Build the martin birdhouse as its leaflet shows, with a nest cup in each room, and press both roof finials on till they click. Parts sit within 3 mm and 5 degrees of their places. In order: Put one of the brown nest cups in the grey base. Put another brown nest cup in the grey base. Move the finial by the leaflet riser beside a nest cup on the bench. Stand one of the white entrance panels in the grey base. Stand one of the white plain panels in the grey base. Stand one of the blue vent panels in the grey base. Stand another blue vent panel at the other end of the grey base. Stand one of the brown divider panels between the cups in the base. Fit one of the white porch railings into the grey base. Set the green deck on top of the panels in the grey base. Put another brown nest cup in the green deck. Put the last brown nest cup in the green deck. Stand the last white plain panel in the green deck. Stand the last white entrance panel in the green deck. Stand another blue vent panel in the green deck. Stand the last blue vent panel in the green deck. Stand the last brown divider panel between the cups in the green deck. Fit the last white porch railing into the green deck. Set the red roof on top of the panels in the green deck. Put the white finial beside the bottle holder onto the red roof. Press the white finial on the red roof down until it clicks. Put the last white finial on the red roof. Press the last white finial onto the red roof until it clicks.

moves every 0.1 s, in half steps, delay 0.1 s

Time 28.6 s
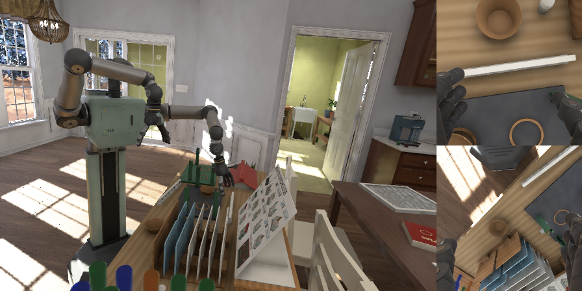C515 R426578535500600499573501568126t500425645i523574647m500574647r477574647e357493506 L530643556531595489467500406106t500562645i523439647m500439646r477439646e490550628

L612514487499512498500
L602522499499510496500
L581526506499508496500
L546530509499506498500
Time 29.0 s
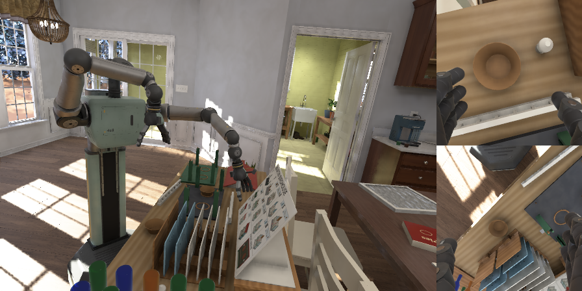C515 R426578535500600499573501568126t500425645i523574647m500574647r477574647e357493506 L553647554530594486459500409106t500562645i523439647m500439646r477439646e489554618

L517528505
L501518504
hold
hold
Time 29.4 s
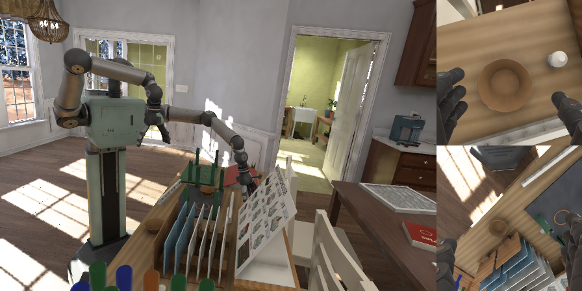C515 R426578535500600499573501568126t500425645i523574647m500574647r477574647e357493506 L558652554530594485457500410106t500562645i523439647m500439646r477439646e489557616

hold
hold
L499520503
L501544504502500499500
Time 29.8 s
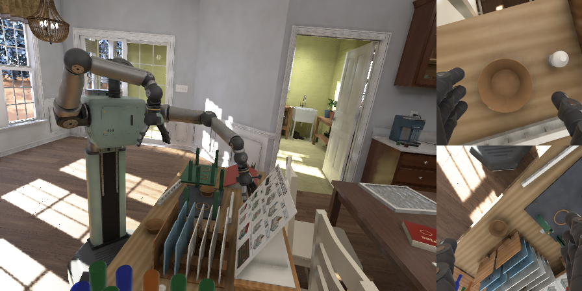C515 R426578535500600499573501568126t500425645i523574647m500574647r477574647e357493506 L558654554531594485457500410106t500562645i523439647m500439646r477439646e489558616

L501556504
L500552500
L496544501
L496534501
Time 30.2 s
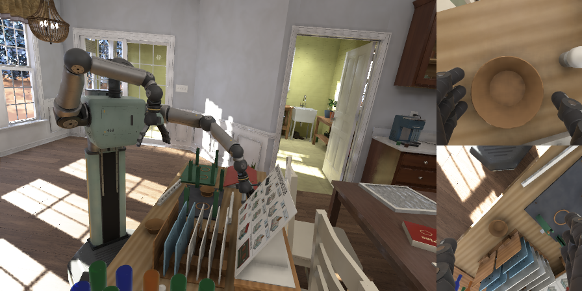C515 R426578535499600499573501568126t500425645i523574647m500574647r477574647e357493506 L559666555531594486457501410106t500562645i523439647m500439646r477439646e488565612

L496518501
hold
hold
hold
hold
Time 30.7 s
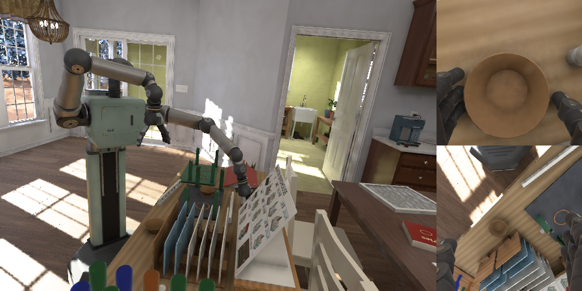C515 R426578535499600499573501568126t500425645i523574647m500574647r477574647e357493506 L558668555531594486457501410106t500562645i523439647m500439646r477439646e488566611

hold
L496496501
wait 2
Lt500499500i500501500m500503500r500502500
Lt500496500i500505500m500506500r500506500
Lt500492500i500508500m500509500r500509500
L496496501t500490500i500510500m500511500r500511500
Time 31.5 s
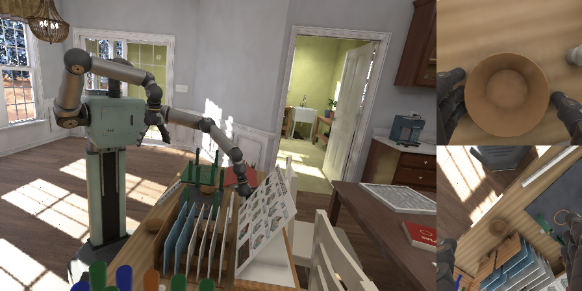C515 R426578535499600499573501568126t500425645i523574647m500574647r477574647e357493506 L558668555531594486457501410097t500559645i523443647m500444646r477444646e488566612

Lt500491500i500511500m500511500r500511500
Lt500493500i500512500m500511500r500511500
Lt500494500i500510500m500506500r500506500
Lt500493500i500501500m500505500r500505500
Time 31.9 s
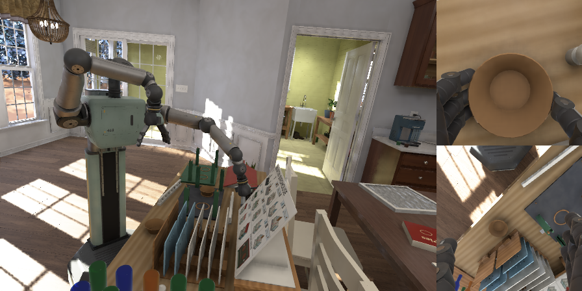C515 R426578535499600499573501568126t500425645i523574647m500574647r477574647e357493506 L558668555531594486457501410078t500552645i523454647m500456646r477456646e488566612

Lt500500501i500501500m500502500r500501500
Lt500495500i500504500m500505500r500503500
Lt500490500i500508500m500507500r500505500
hold
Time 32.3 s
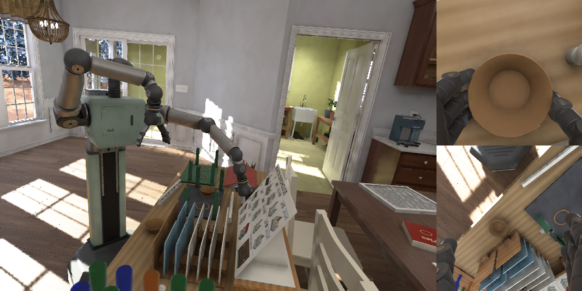C515 R426578535500600499573501568126t500425645i523574647m500574647r477574647e357493506 L558668555531594486457501410078t500551645i523454647m500456646r477459646e488566612

Lt500486500i500512500m500512500r500508500
hold
Li500512499m500513499
L498492501
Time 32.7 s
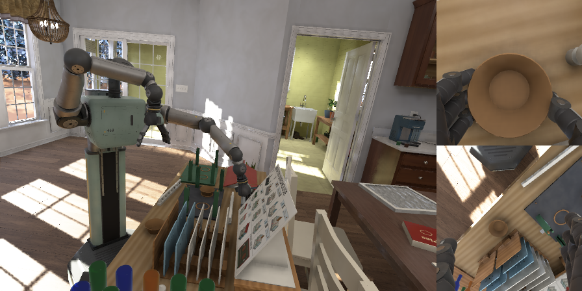C515 R426578535499600499573501568126t500425645i523574647m500574647r477574647e357493506 L558668555531594486457501410076t500550645i523454647m500456647r477466646e488566612

L498466501
L494438507500498500500
L471422526500494500500
L444422546500490500500
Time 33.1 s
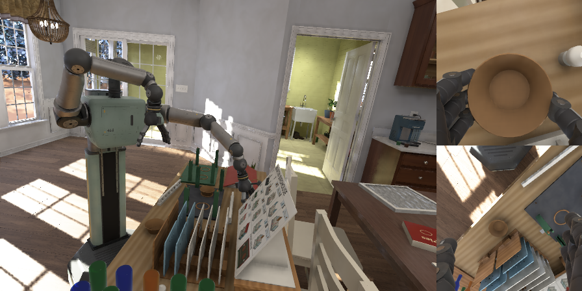C515 R426578535499600500573501568126t500425645i523574647m500574647r477574647e357493506 L556657557531594487459501409076t500550645i523455646m500456647r477466646e490559619

L419440557500486500500
L399458556500484500500
L384478543501484502500e494484566
L376490527499482503500e494488543
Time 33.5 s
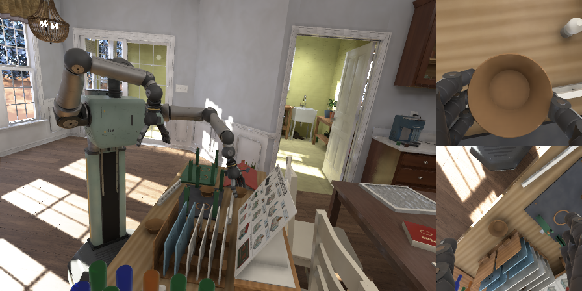C515 R426578536499600499573501568126t500425645i523574647m500574647r477574647e357493506 L536648568533594490469501405076t500550645i523455646m500456647r477466646e489553639

L372502506499482503500
L374510489501482502500
L378518470501484502500
L385524455500484500500
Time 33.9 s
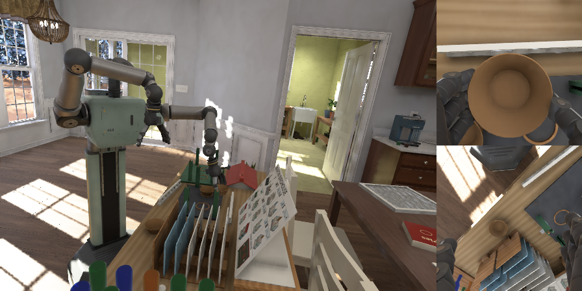C515 R426578535499600499573501568126t500425645i523574647m500574647r477574647e357493506 L509650566533594494482500402076t500550645i523455646m500456647r477466646e490553637

L401530445500486500500
L420534444500490500500e500516400
L449536459501494502500e497516427
L476532481
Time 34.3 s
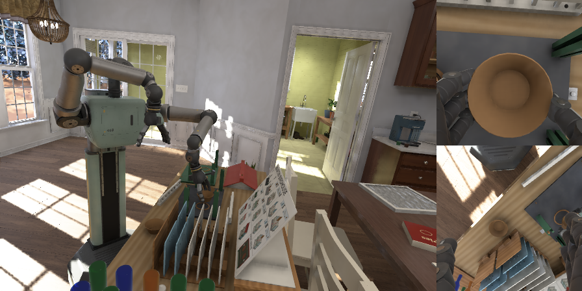C515 R426578535499600500573501568126t500425645i523574647m500574647r477574647e357493506 L493657556534594497490500401076t500550645i523455646m500456647r477466646e489556618

L492518495
L496504500
hold
hold
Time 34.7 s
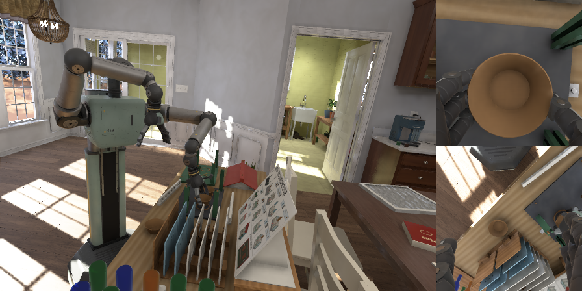C515 R426578536499600499573501568126t500425645i523574647m500574647r477574647e357493506 L492660555533594497490500400076t500550645i523455646m500456647r477466646e489558616

L498498501
L499502503500498500500
L499508503503498501500
L499508503504500500500
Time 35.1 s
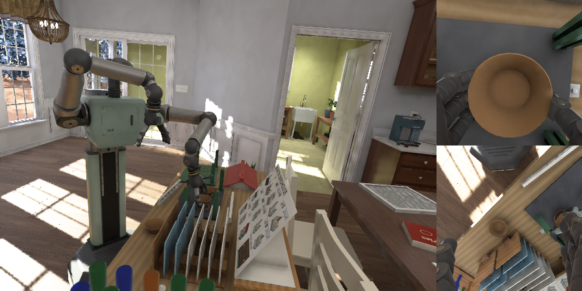C515 R426578535499600499573501568126t500425645i523574647m500574647r477574647e357493506 L492661555533594498491501400076t500550645i523455646m500456647r477466646e489558616

L499508503
L498508501502500499500
L496508501503498501500
L496510501
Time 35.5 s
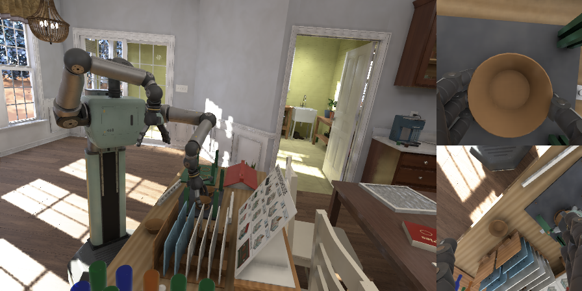C515 R426578535499600499573501568126t500425645i523574647m500574647r477574647e357493506 L492663556533595500491503400076t500550645i523455646m500456647r477466646e489560614

L498510501502500499500
L498508501
L498506501
L498504501
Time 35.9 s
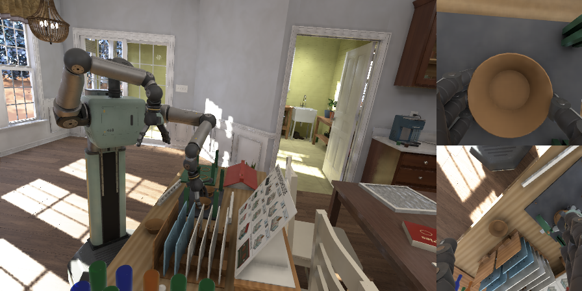C515 R426578535500600499573501568126t500425645i523574647m500574647r477574647e357493506 L492665556533594501491504400076t500550645i523455646m500456647r477466646e489561614

L498496501
hold
hold
hold
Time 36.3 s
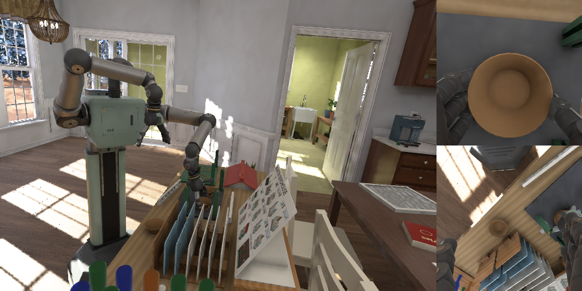C515 R426578535499600500573501568126t500425645i523574647m500574647r477574647e357493506 L492665556533595501491504400076t500550645i523455646m500456647r477466646e489561614

hold
hold
L496498501t500493500i500506500m500506500r500501500
Lt500499500i500500501m500500501r500501500
Lt500501500i500499500m500499500r500499500
